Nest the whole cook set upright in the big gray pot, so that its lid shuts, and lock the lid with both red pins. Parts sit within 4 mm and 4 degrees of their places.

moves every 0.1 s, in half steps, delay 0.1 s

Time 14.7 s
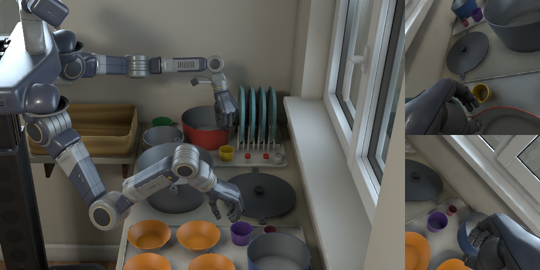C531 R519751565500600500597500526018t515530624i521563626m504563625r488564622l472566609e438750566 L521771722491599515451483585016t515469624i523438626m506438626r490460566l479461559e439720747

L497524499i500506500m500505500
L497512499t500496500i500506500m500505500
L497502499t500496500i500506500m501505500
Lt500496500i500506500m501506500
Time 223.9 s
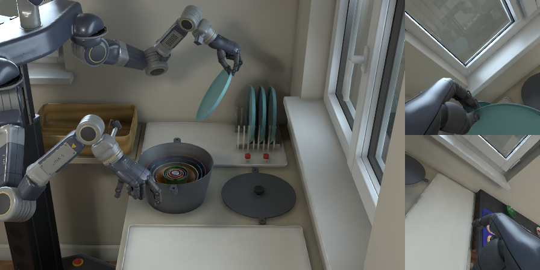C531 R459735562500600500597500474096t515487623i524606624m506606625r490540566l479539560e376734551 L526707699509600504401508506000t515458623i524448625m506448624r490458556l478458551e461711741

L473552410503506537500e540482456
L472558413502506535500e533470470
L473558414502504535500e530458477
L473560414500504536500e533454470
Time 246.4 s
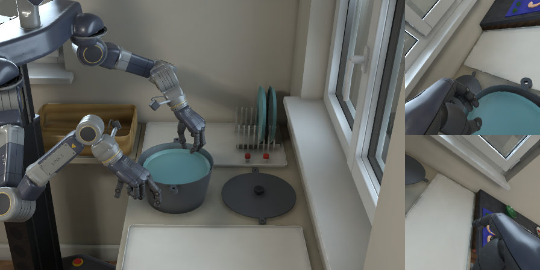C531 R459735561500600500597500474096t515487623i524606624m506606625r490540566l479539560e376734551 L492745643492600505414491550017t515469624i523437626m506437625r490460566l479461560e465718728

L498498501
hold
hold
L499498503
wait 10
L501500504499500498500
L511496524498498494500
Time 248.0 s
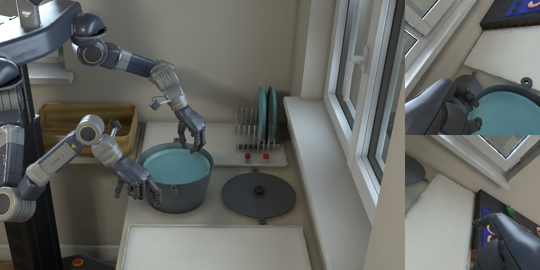C531 R459735562500600500597500474096t515487623i524606624m506606625r490540566l479539560e376734551 L492745643492600505414491550018t515469624i523437626m506437625r490460566l479461560e465718728

L525494548498494489500
L537492572494490485500
L547490587494488480500e444510567
L551488593495486479500e440506565
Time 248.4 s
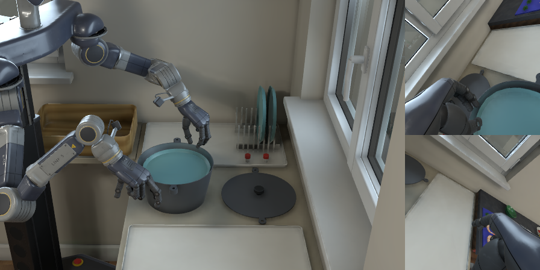C531 R459735561500600500597500474096t515487623i524606624m506606625r490540566l479539560e376734551 L498744652500600502411499546018t515469624i523437626m506437625r490460566l479461560e459720736

L553488592495486479500e436510555
L553488592494486480500e433514548
L553488592494486477500e433514540
L551488593494486477500e435514532
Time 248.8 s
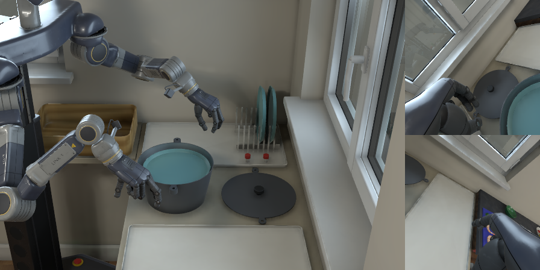C531 R459735562500600500597500474096t515487623i524606624m506606625r490540566l479539560e376734551 L512741675517599498408517535018t515469624i523437626m506437625r490460566l479461560e441723751

L550490592495488479500e441514523
L553490592495488479500e448514516
L553490592494486477500e455512511
L552488591494486477500e460510508
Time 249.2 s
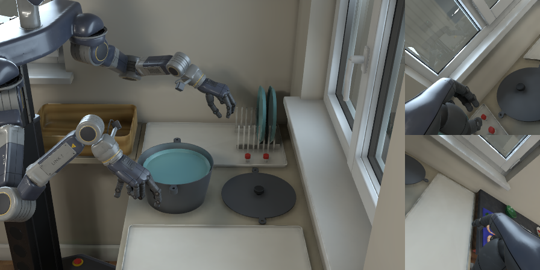C531 R459735562500600500597500474096t515487623i524606624m506606625r490540566l479539560e376734551 L525739695533594497409533525018t515469624i523437626m506437625r490460566l479461560e429726755

L552488591495486479500e468510502
L552490591495486479500e477508501
L550490592494486477500e484506501
L552490591494486477500
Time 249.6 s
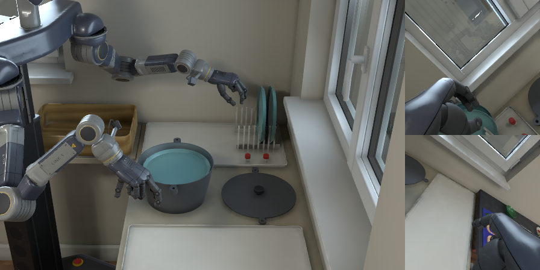C531 R459735562500600500597500474096t515487623i524606624m506606625r490540566l479539560e376734551 L538737715548588497413548514018t515469624i523437626m506437625r490460566l479461560e423727756

L552490591494486477500
L547490584495488479500
L542490576495490482500
L533492560497490485500
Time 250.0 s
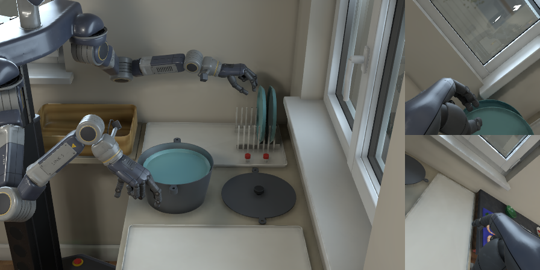C531 R459735562500600500597500474096t515487623i524606624m506606625r490540566l479539560e376734551 L550734735561579499421561504018t515469624i523437626m506437625r490460566l479461560e424727757

L525494544498492489500
L512496521498496494500
hold
hold
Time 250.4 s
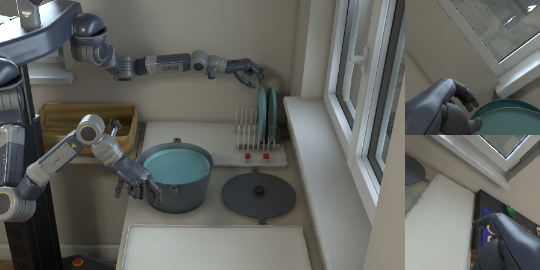C531 R459735562500600500597500474096t515487623i524606624m506606625r490540566l479539560e376734551 L555734743566575500425566499018t515469624i523437626m506437625r490460566l479461560e425726756

hold
L497498499
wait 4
L497498499
L507508500
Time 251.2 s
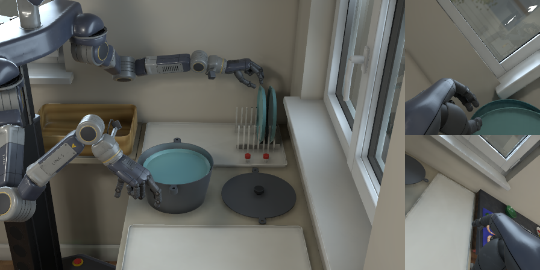C531 R459735562500600500597500474096t515487623i524606624m506606625r490540566l479539560e376734551 L555734743566575500425566499018t515469624i523437626m506437625r490460566l479461560e425727756

L518520498502500499500
L521522498
L517520500t500496500i500505500m500504500
L514518500t500495500
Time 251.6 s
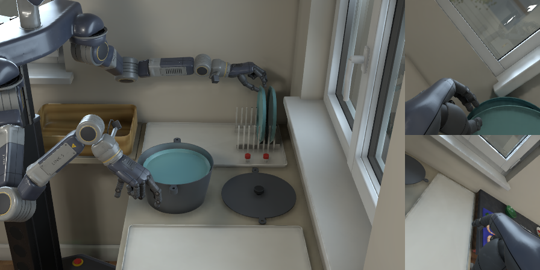C531 R459735562500600500597500474096t515487623i524606624m506606625r490540566l479539560e376734551 L559738743566575501425566500016t515468624i523438626m506437625r490460566l479461560e429727754

L513516498t500495500i500506500m500504500
L507510500t500496500i500506500m500505500
Lt500496500i500506500
Lt500499500i500506500m500505500
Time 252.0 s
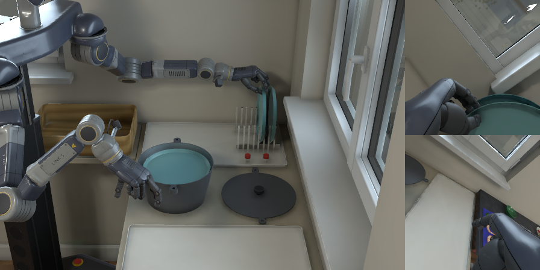C531 R459735562500600500597500474096t515487623i524606624m506606625r490540566l479539560e376734551 L561741743567575501425567500004t515463625i524445626m506444625r490460566l479461560e431727754

Lt500501500m500505500
Li500502499m500505500
Lt501488496i498508497m500503498r500500499
Lt504468486i496516493m499511493r500500497l500500498
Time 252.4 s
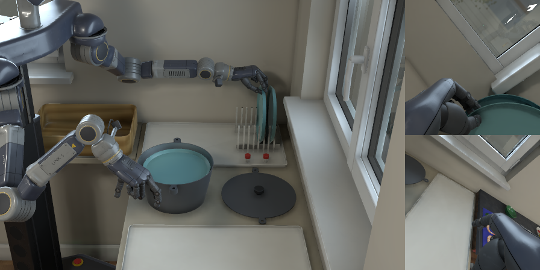C531 R459735562500600500597500474096t515487623i524606624m506606625r490540566l479539560e376734551 L561741743567574501426567500002t515464625i524448626m506448626r490460566l479461560e431727754

Lt507454471i493524487m498519486
Lt507454469i491527485m498522485r500500497l500500497
Li489527485r500500497
L497498499i490528484r500500497l501499498
